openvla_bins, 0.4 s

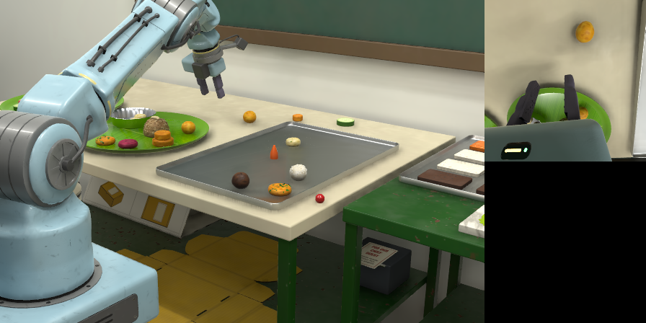R -56 -163 1605, 23 81 54, 74 22 -64, 42. Camera 435, 0 -95 -32

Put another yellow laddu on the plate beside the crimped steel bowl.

184 135 132 141 131 116 149
